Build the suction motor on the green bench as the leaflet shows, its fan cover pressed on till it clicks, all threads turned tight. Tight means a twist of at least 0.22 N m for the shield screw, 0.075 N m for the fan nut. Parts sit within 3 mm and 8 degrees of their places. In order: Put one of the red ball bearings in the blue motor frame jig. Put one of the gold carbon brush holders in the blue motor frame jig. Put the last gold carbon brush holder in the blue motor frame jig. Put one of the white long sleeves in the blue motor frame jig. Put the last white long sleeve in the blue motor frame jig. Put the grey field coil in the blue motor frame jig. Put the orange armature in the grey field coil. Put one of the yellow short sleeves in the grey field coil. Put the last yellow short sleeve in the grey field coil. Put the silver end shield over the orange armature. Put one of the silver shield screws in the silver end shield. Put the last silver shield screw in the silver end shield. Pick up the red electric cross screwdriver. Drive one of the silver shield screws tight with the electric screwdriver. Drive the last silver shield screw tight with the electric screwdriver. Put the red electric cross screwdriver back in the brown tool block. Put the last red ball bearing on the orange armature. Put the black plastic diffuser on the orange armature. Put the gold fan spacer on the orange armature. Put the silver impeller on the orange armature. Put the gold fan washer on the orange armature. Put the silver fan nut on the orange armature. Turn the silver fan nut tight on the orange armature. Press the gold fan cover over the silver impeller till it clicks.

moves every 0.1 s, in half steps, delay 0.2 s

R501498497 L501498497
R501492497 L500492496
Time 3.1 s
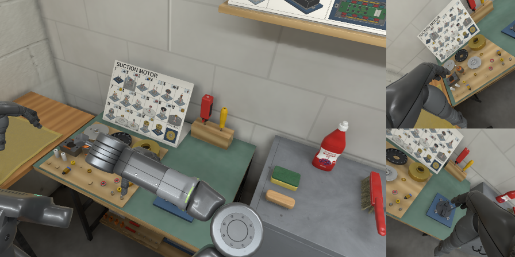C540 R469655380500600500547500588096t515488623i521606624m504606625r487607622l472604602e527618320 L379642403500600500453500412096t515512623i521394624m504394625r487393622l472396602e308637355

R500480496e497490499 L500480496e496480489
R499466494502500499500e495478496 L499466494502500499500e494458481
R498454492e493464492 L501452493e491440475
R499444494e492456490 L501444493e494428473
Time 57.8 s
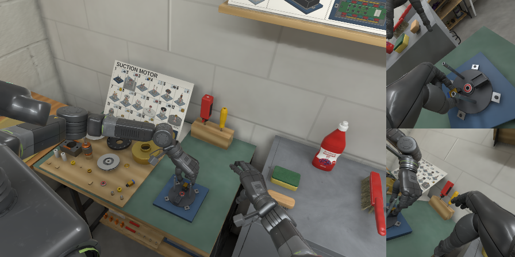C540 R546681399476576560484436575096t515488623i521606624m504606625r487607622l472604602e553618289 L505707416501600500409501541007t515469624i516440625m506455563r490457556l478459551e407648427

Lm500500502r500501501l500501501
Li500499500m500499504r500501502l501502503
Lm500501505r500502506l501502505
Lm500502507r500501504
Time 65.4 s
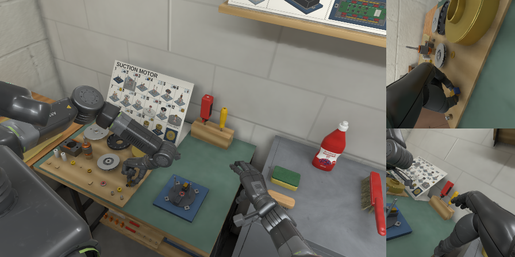C540 R546681399476576560484436575096t515488623i521606624m504606625r487607622l472604602e553618289 L452712420464586464571500429002t515467624i517443626m507456567r491460560l479460554e421629426

L512472480500530500500m500500497l500499498
L520478466500548500500m500499498r499499499l500499499
L524484457500560500500e535476481
L526490452500568500500e542474477
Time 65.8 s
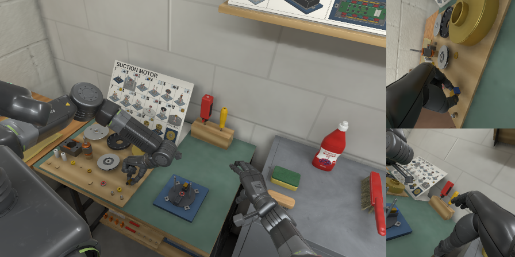C540 R546681399476576560484436575096t515488623i521606624m504606625r487607622l472604602e553618289 L453708419462587468564500423003t515467624i516443626m507456564r491459557l478459552e421625426

L527490449500570500500
L525492450500570500500
L525488450499570498500
L524490452500570500500
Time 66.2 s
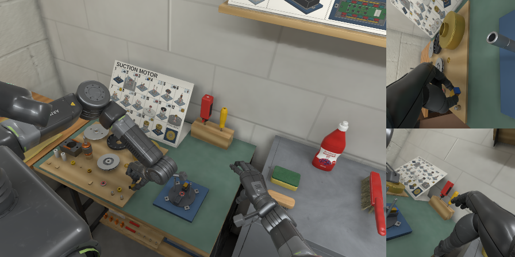C540 R547681399476576560484436575096t515488623i521606624m504606625r487607622l472604602e553618289 L458706410451586488525500403003t515467624i516443626m507455563r490458556l478458551e429621422

L527490453500568500500e533474473
L529490457500570500500e528472476
L529490461499570498500e516484484
L529492470499570498500e498502501
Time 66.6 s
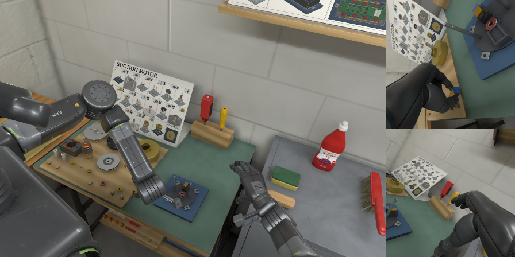C540 R546681399476576560484436575096t515488623i521606624m504606625r487607622l472604602e553618289 L463704402451586512477500403003t515467624i516443626m507455563r490458556l478458551e435617417

L533492482499568498500e482514517
L538490490500570500500e469526526
L542490497500570500500e456528536
L543490504499570498500e443530541
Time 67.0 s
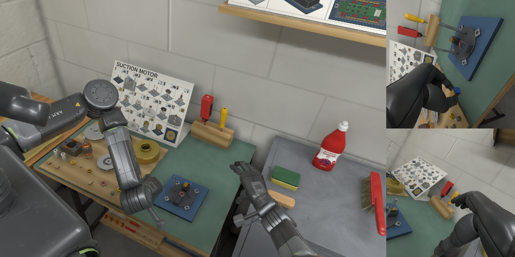C540 R546681399476576560484436575096t515488623i521606624m504606625r487607622l472604602e553618289 L471702396463587533434500425003t515467624i516443626m507455563r490458556l478458551e436616417

L543490508499568498500e433530544
L544490510499568498500e427530542
L545490512499570498500e439506531
L545490512499570498500
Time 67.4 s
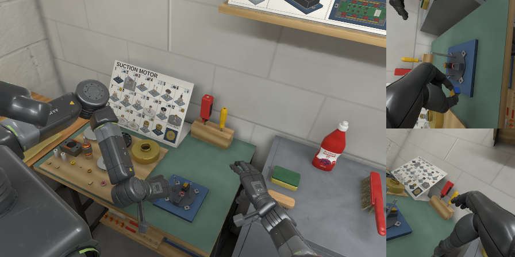C540 R546681399476576560484436575096t515488623i521606624m504606625r487607622l472604602e553618289 L481701397482587547406500465003t515467624i516443626m507455563r490458556l478458551e426621424

L544490514499570498500t503487496r500499499
L542496514499566498500
L539500513499560498500e478466510
L528510510499544498500
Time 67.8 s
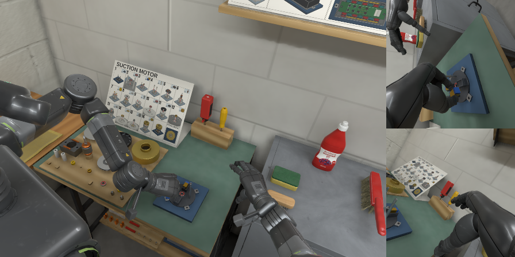C540 R546681399476576560484436575096t515488623i521606624m504606625r487607622l472604602e553618289 L491699399506587550401499512003t515467624i516443626m507455563r490458556l478458551e416620429

L513520507497522499500
L502522504
Lt501488497
hold
